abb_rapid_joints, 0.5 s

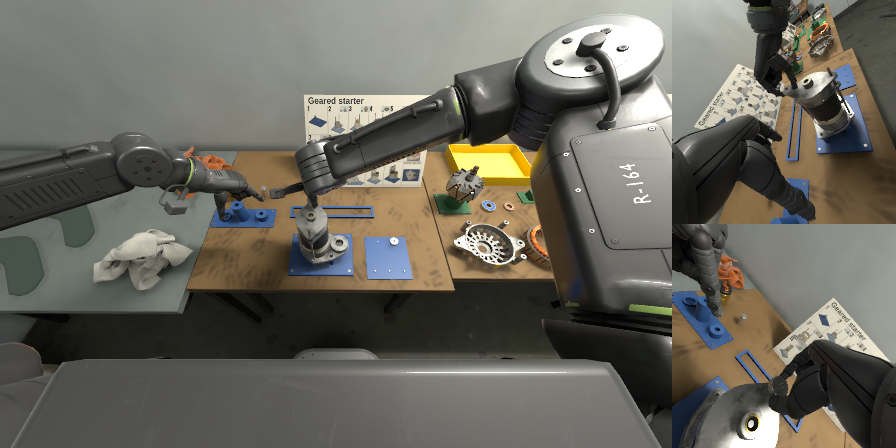R joints 108 10 -116 109 60 -63 99, 479 57 207, -2 0 -100, 98 20 -2, 11, tips 11 23 104, 13 56 105, 6 37 54, -8 34 49, -18 34 44. L joints 105 73 -113 121 95 -43 -11, 447 218 216, 0 1 -100, -57 82 1, 59, tips 13 9 104, 13 -87 104, 5 -37 62, -8 -34 55, -18 -33 50. Torso joints 750. Base. Head 0 56. Camera 125 1 627, 56 0 -83, 0 -100 0
T_ROB_R: MoveAbsJ [107.9,10.4,-116.2,108.6,60.1,-62.7,99.1], vmax, fine, tool0;
T_ROB_R: g_MoveTo 10.8;
T_ROB_R: Set_thumb [11.0,23.0,104.5];
T_ROB_R: Set_index [12.9,55.7,105.2];
T_ROB_R: Set_middle [5.7,37.1,53.8];
T_ROB_R: Set_ring [-8.2,33.6,48.7];
T_ROB_R: Set_little [-17.8,33.7,44.3];
T_ROB_L: MoveAbsJ [104.5,72.9,-113.5,121.3,95.1,-43.3,-11.0], vmax, fine, tool0;
T_ROB_L: g_MoveTo 58.6;
T_ROB_L: Set_thumb [12.8,9.1,103.7];
T_ROB_L: Set_index [12.8,-87.3,104.4];
T_ROB_L: Set_middle [5.5,-36.9,62.0];
T_ROB_L: Set_ring [-8.5,-34.3,54.9];
T_ROB_L: Set_little [-18.0,-32.7,49.9];
Set_torso [749.7];
Set_base [0.0,0.0,0.0];
Set_head [0.0,56.1];

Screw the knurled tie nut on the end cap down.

T_ROB_R: MoveAbsJ [111.7,-1.1,-119.1,101.2,72.9,-75.8,123.8], vmax, fine, tool0;
T_ROB_R: g_MoveTo 0.0;
T_ROB_R: Set_thumb [15.3,35.4,101.2];
T_ROB_R: Set_index [14.8,43.5,101.1];
T_ROB_R: Set_middle [5.7,37.5,52.5];
T_ROB_R: Set_ring [-8.8,34.2,48.0];
T_ROB_R: Set_little [-17.7,34.6,43.0];
T_ROB_L: MoveAbsJ [104.5,72.8,-113.4,121.2,95.2,-43.3,-11.0], vmax, fine, tool0;
T_ROB_L: g_MoveTo 58.2;
T_ROB_L: Set_thumb [12.8,9.0,104.1];
T_ROB_L: Set_index [12.8,-87.6,104.4];
T_ROB_L: Set_middle [5.5,-36.1,61.4];
T_ROB_L: Set_ring [-8.5,-34.3,55.1];
T_ROB_L: Set_little [-17.9,-32.7,49.5];
Set_base [0.1,0.2,0.0];
Set_head [0.1,55.9];
